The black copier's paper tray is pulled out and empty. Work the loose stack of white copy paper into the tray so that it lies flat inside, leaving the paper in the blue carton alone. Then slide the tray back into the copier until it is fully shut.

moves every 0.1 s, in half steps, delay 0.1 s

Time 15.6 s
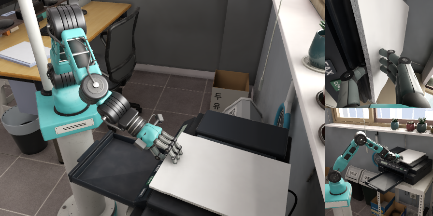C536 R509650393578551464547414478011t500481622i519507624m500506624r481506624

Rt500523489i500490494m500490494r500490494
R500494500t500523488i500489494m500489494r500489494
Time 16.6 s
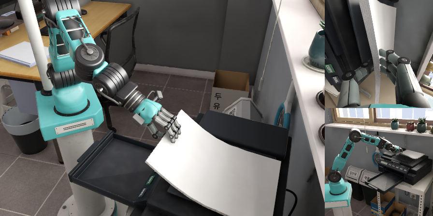C536 R506625394573559465553419475003t500487619i519506623m500506623r481505623

R480396510505500511500t500517492i500487493
R475400514505500511500
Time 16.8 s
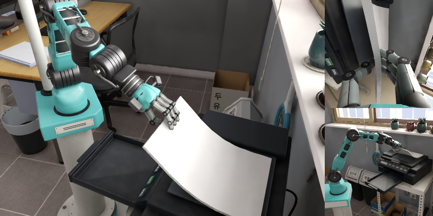C536 R505614395571562467556422473003t500488619i519506623m500506623r481505623

R469402515505500511500
R465404516505500511500
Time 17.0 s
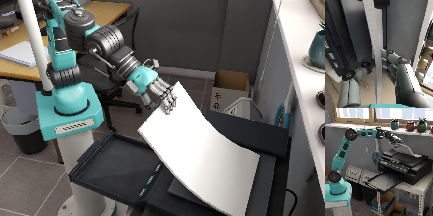C536 R502603397568566468560425472003t500488619i519505623m500506623r481506623

R463408517505500509500
R460412520504500507500
